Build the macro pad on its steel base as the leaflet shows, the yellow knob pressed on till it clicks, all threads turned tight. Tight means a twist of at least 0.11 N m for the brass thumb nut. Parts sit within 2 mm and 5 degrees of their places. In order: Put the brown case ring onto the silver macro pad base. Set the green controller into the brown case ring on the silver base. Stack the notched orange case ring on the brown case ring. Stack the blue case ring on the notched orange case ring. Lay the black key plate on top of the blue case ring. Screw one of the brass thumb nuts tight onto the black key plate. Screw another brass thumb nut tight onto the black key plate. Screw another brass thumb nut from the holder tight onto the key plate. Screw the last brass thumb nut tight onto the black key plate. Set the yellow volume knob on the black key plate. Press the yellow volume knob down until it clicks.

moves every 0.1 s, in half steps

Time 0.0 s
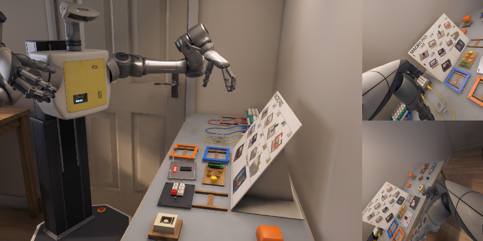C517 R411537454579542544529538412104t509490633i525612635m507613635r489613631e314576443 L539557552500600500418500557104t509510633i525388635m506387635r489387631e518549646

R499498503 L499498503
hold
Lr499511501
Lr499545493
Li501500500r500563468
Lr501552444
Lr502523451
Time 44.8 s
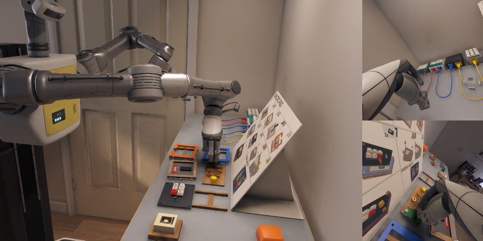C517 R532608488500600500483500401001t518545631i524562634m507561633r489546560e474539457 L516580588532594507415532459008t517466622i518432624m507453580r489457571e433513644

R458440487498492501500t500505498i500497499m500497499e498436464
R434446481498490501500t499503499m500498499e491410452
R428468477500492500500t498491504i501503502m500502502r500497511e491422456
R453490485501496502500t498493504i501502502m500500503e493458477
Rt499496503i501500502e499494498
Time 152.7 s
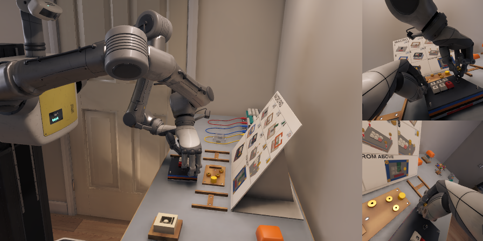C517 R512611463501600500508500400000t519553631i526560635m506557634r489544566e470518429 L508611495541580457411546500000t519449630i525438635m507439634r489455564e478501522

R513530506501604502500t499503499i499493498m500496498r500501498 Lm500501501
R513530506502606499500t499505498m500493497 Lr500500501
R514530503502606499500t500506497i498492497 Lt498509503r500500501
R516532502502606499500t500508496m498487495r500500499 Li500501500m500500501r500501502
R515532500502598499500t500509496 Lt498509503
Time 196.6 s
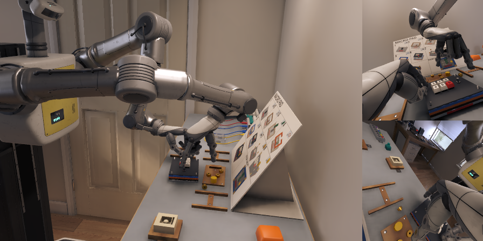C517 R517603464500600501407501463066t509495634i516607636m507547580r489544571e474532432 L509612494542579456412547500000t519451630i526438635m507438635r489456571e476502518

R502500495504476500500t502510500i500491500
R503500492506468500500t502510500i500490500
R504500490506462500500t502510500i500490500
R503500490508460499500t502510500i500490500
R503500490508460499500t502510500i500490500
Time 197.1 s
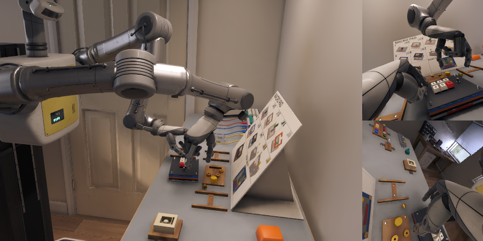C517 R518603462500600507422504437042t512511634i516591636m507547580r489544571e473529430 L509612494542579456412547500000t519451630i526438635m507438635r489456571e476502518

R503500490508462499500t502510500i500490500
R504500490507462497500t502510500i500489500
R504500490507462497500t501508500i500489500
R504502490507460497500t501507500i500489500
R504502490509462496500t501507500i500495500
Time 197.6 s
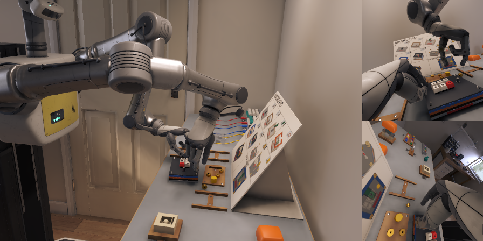C517 R518603460498599514449511415020t514524634i516574636m507547580r489544571e471524425 L509612494542579456412547500000t519451630i526438635m507438635r489456571e476502518

R503502490509462494500t500499500i500497500
R503500490509462494500t500506499i501490498m500500499r500500499
R503500490509460494500t500501500i500498500m499500500r501500500
R504500490509462494500t500504500m500500501r501500500
R504500490508462493500t500506499i500496499m500500499r500500499
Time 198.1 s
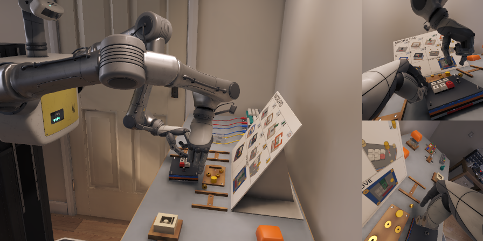C517 R519603457498598521481520404014t515529634i517570635m507547580r490544571e468520417 L509612494542579456412547500000t519451630i526438635m507438635r489456571e476502518

R504502490510462492500t500502500i499502500m501500500r499500500
R504502490510462492500
R504502490510462492500m500500501r500500501
R503502490509462490500e481488464
R503502490509464490500
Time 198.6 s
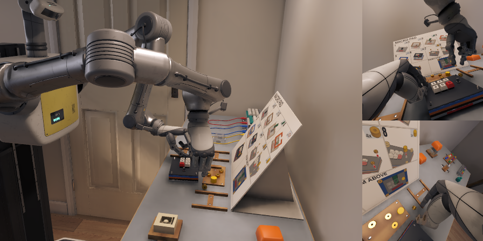C517 R520604455497596528516528405013t515530634i516571635m507547580r489544571e464517408 L509612494542579456412547500000t519451630i526438635m507438635r489456571e476502518

R503502490509464490500
R504502490509464490500
R504502490511462489500
R503502490510462487500
R503504490510464487500
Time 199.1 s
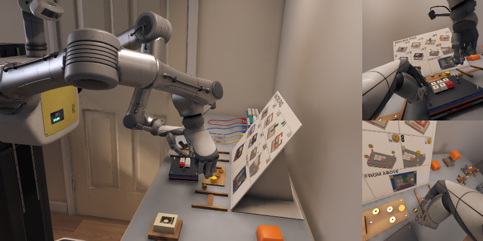C517 R521604452496594535548532419013t515530634i516572635m507547580r489544571e458517397 L509612494542579456412547500000t519451630i526438635m507438635r489456571e476502518

R504504490510464487500
R504504490512464487500
R503504490511464485500
R503504490511466485500
R503506492509466485500
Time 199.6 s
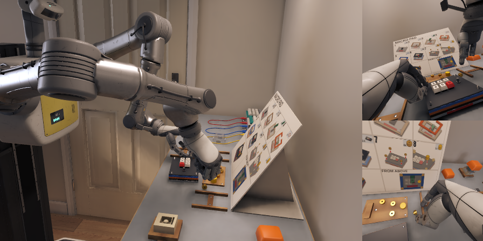C517 R521605450495591542575531441013t515530634i516572635m507547580r489544571e450521385 L509612494542579456412547500000t519451630i526438635m507438635r489456571e476502518

R505506491511464485500
R503506492510464483500
R503506492510466483500
R503508492510466483500
R503510492512466482500
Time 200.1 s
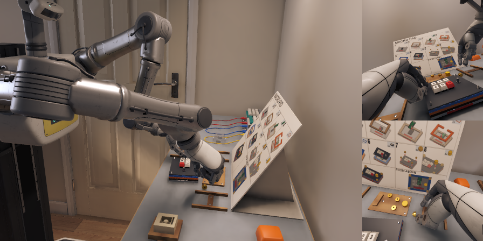C517 R522606448494588547593522470013t515530634i516572635m507547580r489544571e443528375 L509612494542579456412547500000t519451630i526438635m507438635r489456571e476502518

R503508492512466482500
R502510495512466482500
R503510497512466482500
R501512497514468481500
R502512499513470480500
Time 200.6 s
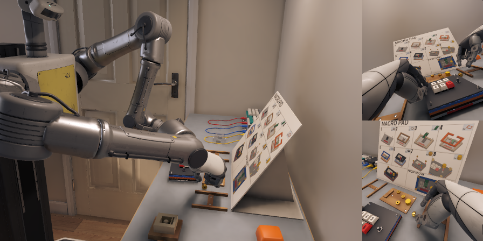C517 R522609447493584554600508501013t515530634i516572635m507547580r489544571e436541368 L509612494542579456412547500000t519451630i526438635m507438635r489456571e476502519

R502510499510476483500
R502508499508482488500
R501504502504490494500
R501502502503496497500
hold
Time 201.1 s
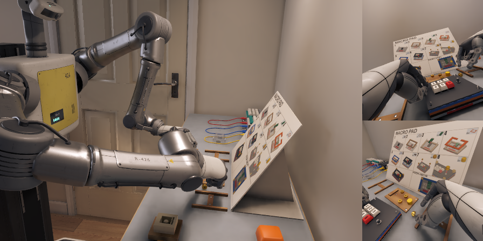C517 R523610446493582557599499512013t515530634i516572635m507547580r489544571e432553365 L509612494542579456412547500000t519451630i526438635m507438635r489456571e476502519

hold
hold
R498512512
R497522520499502503500e512498508
R497528525e518498512
R501524523
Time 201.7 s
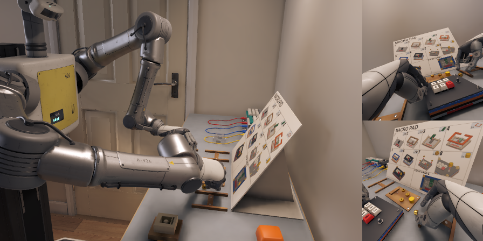C517 R522613449493582557599500512013t515530634i516572635m507547580r489544571e434553366 L509612494542579456412547500000t519451630i526438635m507438635r489456571e476502519

R500520517
R499516513
R498512512
R500510511
R500506506
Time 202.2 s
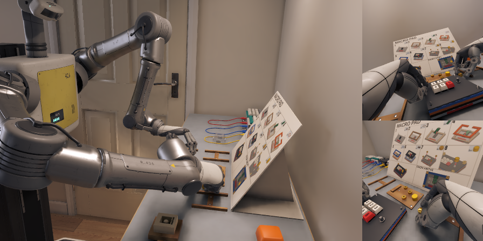C517 R522617452493582557599500512013t515530634i516572635m507547580r489544571e436554368 L509612494542579457412547500000t519451630i526438635m507438635r489456571e476502519

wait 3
Rt500499501
R502502504t500501501i500498500
Rt501504500i501495500
Rt501506500
Rt501506500i500495500
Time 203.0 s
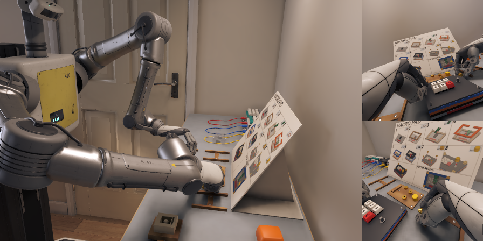C517 R522617452493582557599501512009t515532635i517567635m507547580r489544571e436554368 L509612494542579456412547500000t519451630i526438635m507438635r489456571e476502519

Rt501506500i500495500
Rt501507499i500495500
Rt501507499i500495500
Rt501505499i501497499
Rt501509497i501492497m500500498r500500498
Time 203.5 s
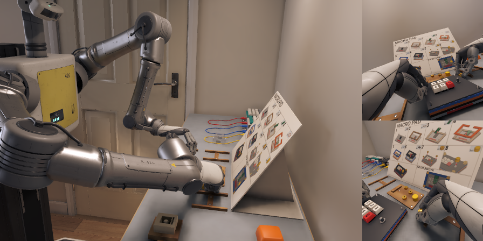C517 R522617453493582557599501512004t516535635i517563636m507547580r489544571e436554368 L509612494542579456412547500000t519451630i526438635m507438635r489456571e476502519

Rt501514495i502488495m500500496r500500497
Rt501515495i502488495r500500497
Rt501515496i502489496m500500497r500500497
Rt501514496m500500497r500500497
Rt501514496m500500497r500500497
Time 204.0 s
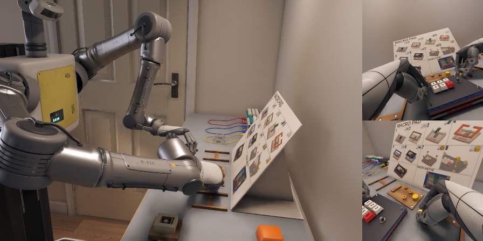C517 R522617453493582557599500512003t516536634i518562635m507547575r489544566e436554368 L509612494542579456412547500000t519451630i526438635m507438635r489456571e476502519

Rt501514496m500500497r500500497
R501500502t501514496m500500497r500501497
R501492502t501514496m500500497r500501497
R501482502t501514495m500500497r500501497
R501476502t501509497i501493498m500500497r500501498
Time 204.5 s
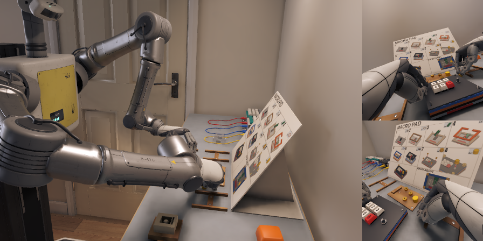C517 R522614452493582557599500511000t518544632i518556633m507547570r489545561e436553368 L509611494542579456412547500000t519451630i526438635m507438635r489456571e476502519

R501476502t499501500i499500500m500501498r500502499
R501476502t499500500i500501500m500501500r500501501
R501478502t499495502i499505502m499499511r500498510
R501486502t500499502i500501502r500497510
Rt500501501
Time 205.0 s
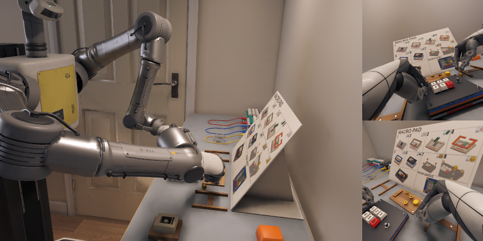C517 R522610453493582557599500512000t517540634i517561635m506547578r489544569e436550367 L509611494542579456412547500000t519451630i526438635m507438635r489456571e476502519

Rt500504500i500496500
Rt501505500i500495500 L501500502500500500500
Rt500504499i500496499
Rt501508497i502491497m501500497r500500497 Lt493541505m500499501
Rt501509497
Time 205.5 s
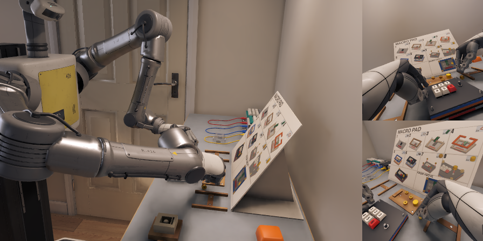C517 R522610452493582557599501512000t518544634i518556636m507547578r489543569e436550367 L510610494543579456412548499005t517459633i526438635m507438635r489456571e476500519

Rt501508497m500500496r500500497 Lt494535503
R498496501t500504499i500495499m500500497r500500497 Lt494535503
R498488496496500500500i500496499m500500497r500500497
R498482494488500498500m500500497r500501498
R498482496477500496500 Lt494534503
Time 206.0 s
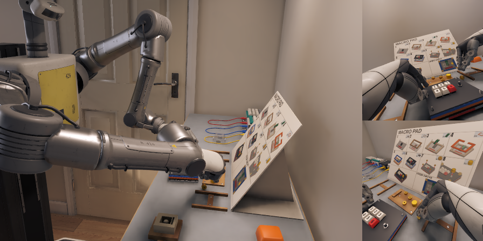C517 R522608451494585553599500511000t517543635i518555635m507547573r489544565e436546367 L510609494543579456412548499006t517460634i526438635m507437636r489456571e476500519

R497488499466500496500t501504499i501499499m500500501r500501500
R499488498462500496500m500500503r500500502
R499490498465500495500t501503499i500501500m500500504r500500503
R499494498472500496500m500500504r500499504
R499496498482500499500m500500503
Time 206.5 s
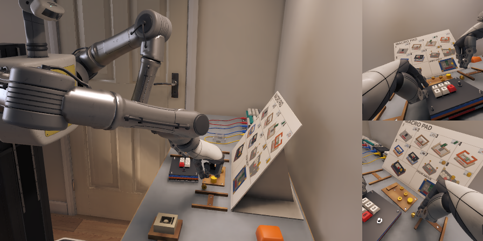C517 R522606449497596528599499511000t517542635i519555635m507547578r489544569e441531372 L510609494543579456412548499006t517459634i526438635m507437636r489456571e476500519

R498498501489500500500m500500502r500500502
Rr500500501
R499498503
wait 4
R499498503 Lt494534503
Rt501503499
Lt494533503
hold
Rt501504499
Lt495532502
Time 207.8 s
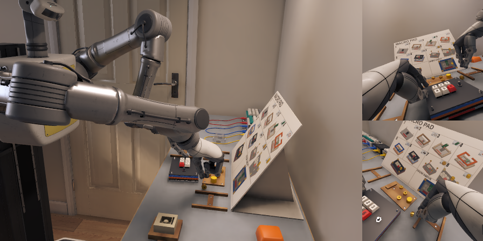C517 R522606449497597525599500511000t517542635i519554635m507547579r489543570e441529373 L510609494543579456412548499005t517459634i526438635m507437636r489456571e476500519

hold
Rt500501499i499505501 Lt495531503
Rt498488502i499515503
Rt495472502i498537503m500500501
Rt493456500i498549500r500500501
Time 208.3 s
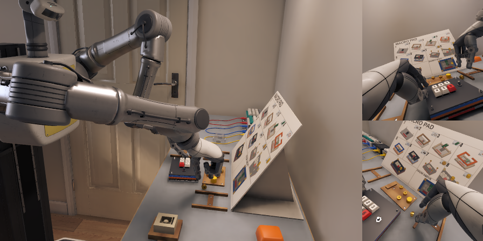C517 R522606449497597525599500511023t514523637i517577639m507547579r489543570e441529373 L510610494543579456412548499005t517459633i526438635m507437636r489456571e476500519

Rt494462497i499545496
hold
Rt498488497
hold
Rt500499500i500500499
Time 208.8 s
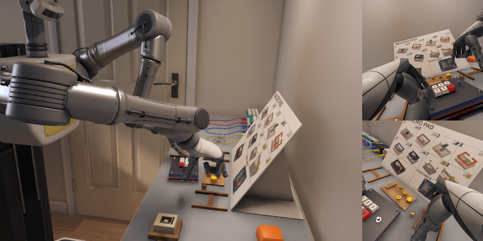C517 R522606449497597525599500511074t509489633i516612634m507547580r489543571e441529373 L510610494543579456412548499005t517459633i526438635m507437636r489456571e476500519

Rt501505501i500496501
Rt502509501i500493501
Rt502511501i500493500
Ri499495499
Ri500496499 Lt494532504
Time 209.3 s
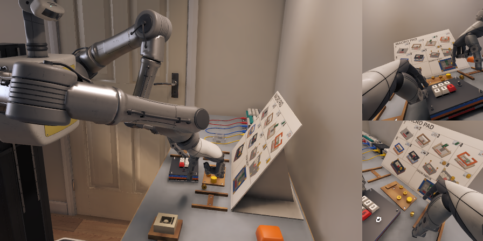C517 R522606449497597525599500511055t511502635i516599636m507547580r489543571e441529373 L510610494543579456412548499005t517459633i526438635m507437636r489456571e476500519

Rt501503499i500495499
Rt501506499i500492496
Rt502509496i500490493
Rt502509493i500491490
Rt502509490i500491491 Lt494533502
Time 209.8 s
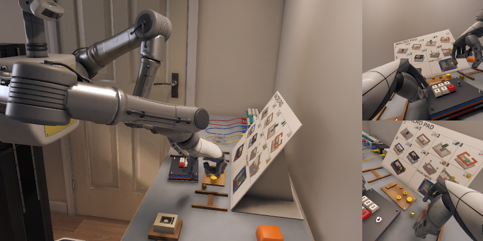C517 R522606449497597525599500511036t513513629i516585627m507547580r489543571e441529373 L510609494543579456412548499005t517458634i526438635m507437636r489456571e476500519

Rt502509492i500491495
Rt502509495i501490499 Lt495532502
Rt502508498i501495500 Lt495531503
Ri501495500
Rt501504500
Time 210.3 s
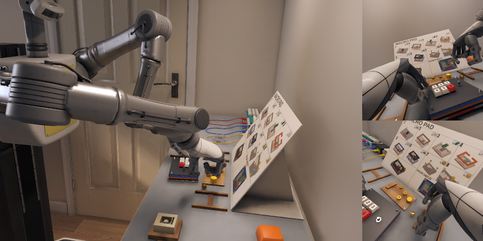C517 R522606449497597525599500511019t515525622i518574624m507547580r489543571e441529373 L510610494543579456412548499005t517459633i526438635m507437636r489456571e476500519

Rt501504500
Rt499498499i500497499
Rt500501499i501494498m500500498r500500498
Ri500499500m500500501r500500501
Rt500505500i500498500m500501500r500500499
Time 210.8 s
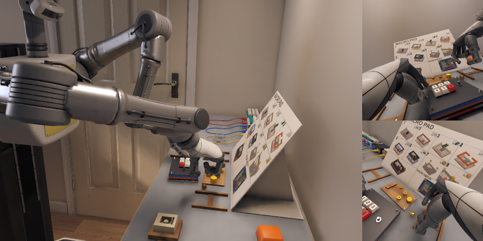C517 R522606449497597525599500511015t516527621i518570623m507547580r489543571e441529373 L510610494543579456412548499005t517459633i526438635m507437636r489456571e476500519

Rt500508499i500496499m500500497r500500497
Rt500501501i499502501m500500501r500500501
Rm500500502r500500502
hold
Ri500502500
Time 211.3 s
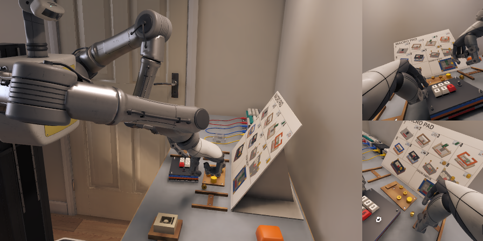C517 R522606449497597525599500511014t516529622i518572624m507547580r489544571e441529373 L510610494543579456412548499005t517459633i526438635m507437636r489456571e476500519

R499510507
R499528513500502500500e515512511
R500544517500504500500e522516517
R501548519500504500500
R500542515500504500500
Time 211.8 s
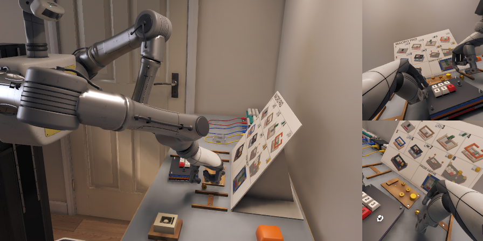C517 R522615452498597526600500509015t516529622i518573624m507547580r489544571e445532376 L510610494543579456412548499005t517459633i526438635m507437636r489456571e476500519

R498530512
R497520508 Lt494532504
R499516507 Lt495531504
R499512507
hold
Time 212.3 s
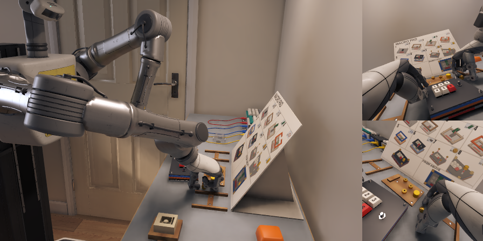C517 R522620453498597526600500508015t516529622i518573624m507547580r489544571e447535377 L510610494543579456412548499005t517459634i526438635m507437636r489456571e476500519

hold
hold
hold
R500500500 Lt494532503
R500502500
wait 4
R499500503 Lt494533503
hold
hold
Rt500502500i500498500
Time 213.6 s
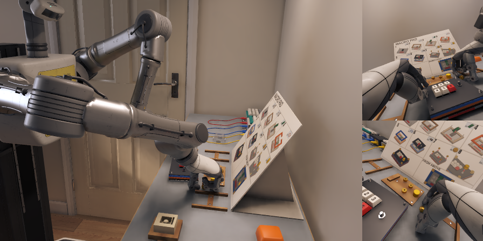C517 R522620453498597526600500508014t516529622i518572624m507547580r489544571e447535377 L510609494543579456412548499005t517459634i526438635m507437636r489456571e476500519

Rt501505500i500495500
R499500503
Rt501505500i501495500
Rt501505500i501495500
Rt501505500i501495500 Lt494532503
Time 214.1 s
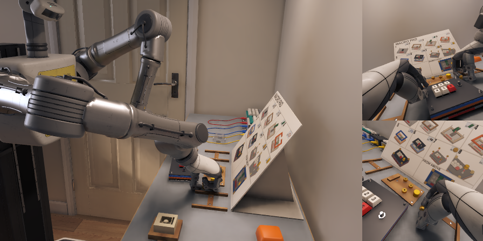C517 R522620453498597526600500508004t517536623i519566624m507547580r489544571e447535377 L510609494543579456412548499005t517459634i526438635m507437636r489456571e476500519

Rt501505500i500495500
Rt500502499i500497499m500500499r500500499
Rt501505498i501494497m500500497r500500497
Rt500505497i501494496m500500496 Lt495531503
Rt500507498i501493497r500500497
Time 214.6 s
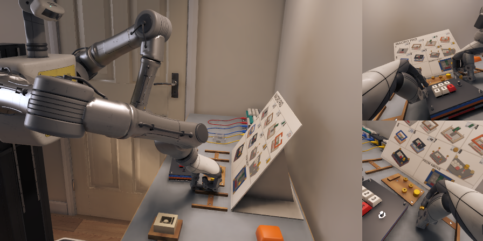C517 R522620453498597526600500508002t517537622i519564623m507547577r489544569e447535377 L510610494543579456412548499005t517459633i526438635m507437636r489456571e476500519

Rt501506498i501495498m500500497r500500497
Rt500504499i500497499m500500497r500500497
Rm500500497r500501497
hold
hold
hold
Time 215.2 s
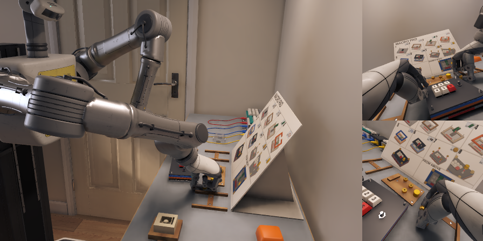C517 R522620453498597526600500508003t517537622i518565624m507547573r489545564e447535377 L510610494543579456412548499005t517459633i526438635m507437636r489456571e476500519

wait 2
R499492503
R499484503
R499480503
R499480503
R499480503 Lt495532503
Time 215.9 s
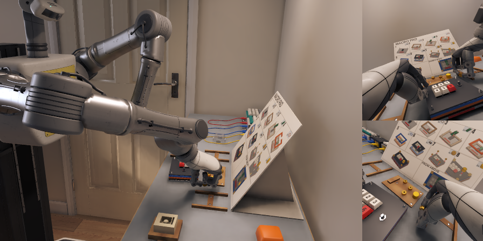C517 R522617453498597526600500508003t517537622i518565624m507547573r489545564e446534377 L510610494543579456412548499005t517459633i526438635m507437636r489456571e476500519

R501480502
R501482502
R499484503
R499488503
hold
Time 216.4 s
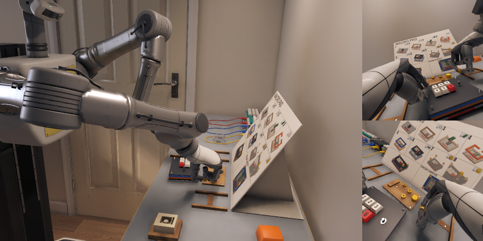C517 R522613453498597526600500508003t517537622i518565624m507547573r489545564e445531377 L510610494543579456412548499005t517459633i526438635m507437636r489456571e476500519

hold
hold
R492498497493498499500 Lt494532504
R483496490485496495500
R474492483475494493500
R469490478468494491500
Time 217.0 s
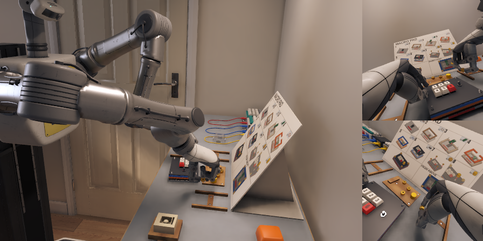C517 R519612450500599517599498511003t517537622i518565624m507547573r489545564e444529376 L510609494543579456412548499005t517459634i526438635m507437636r489456571e476500519

R469490476464492491500t500504499i501495498
R466490475464492491500t500505499i501494498m500500499 Lt494533503
R465492473462492492500t500506499m500501498r500501499
R465496473462492492500t500507498i501493497m500501497r500501498
R469498478460492492500t500507497r500501497
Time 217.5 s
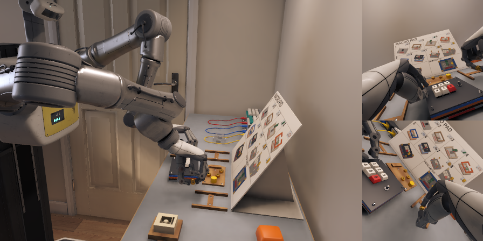C517 R511610442509599486598494519003t517537623i518565624m507548571r489545563e443521377 L510609494543579456412548499005t517459634i526438635m507437636r489456571e476500519

R470500480460492492500t500508497i502492497m500500498e516478524
R474502485461492494500t500507498m500500498r500501498 Lt495532503
R478504487461492494500t499507498
R480506489461492494500t500507498
R480506489461494494500t500507498 Lt495531503
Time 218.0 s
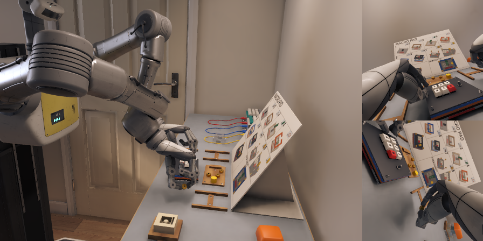C517 R505611436517588456596495528003t518538622i519564624m507548568r489547560e448517383 L510609494543579456412548499005t517459634i526438635m507437636r489456571e476500519

R480508489462494496500t500507498
R480510489462494496500t499507498i500493497 Lt495530503
R480510489462494496500t500506498i500494497
R480510489460494497500t500507498 Lt495530503
R482512488460496497500t500508498i501493497
